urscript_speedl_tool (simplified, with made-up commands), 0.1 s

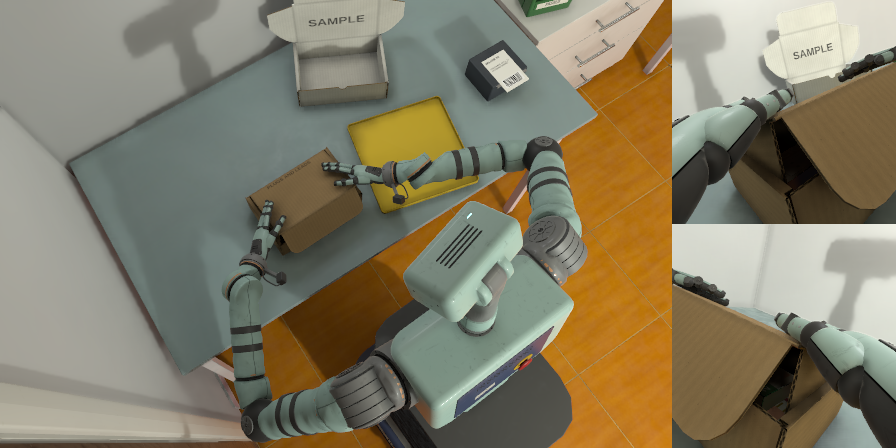R -6 1406 598, -57 76 -33, -76 -33 55, 34, tips 54 78 70, 22 121 81, 4 129 86. L -169 1406 485, 50 75 42, 26 34 -91, 32, tips 54 -78 70, 23 -120 81, 5 -126 89. Base. Camera 2256, -2 94 34, 100 2 0

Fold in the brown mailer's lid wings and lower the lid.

right: speedl(in_tool([-0.004, 0.001, -0.001, -0.02, -0.01, -0.01]), a=5)
right: rq_move(156)
right: set_thumb([-0.026, 0.033, -0.018])
right: set_index([0.000, 0.000, 0.000])
right: set_middle([0.000, 0.000, 0.000])
left: speedl(in_tool([0.000, -0.001, 0.004, -0.01, -0.03, 0.01]), a=5)
left: rq_move(155)
left: set_thumb([-0.039, -0.032, -0.012])
left: set_index([0.000, 0.000, 0.000])
left: set_middle([-0.009, -0.008, -0.014])
set_base([0.000, 0.000, 0.00])
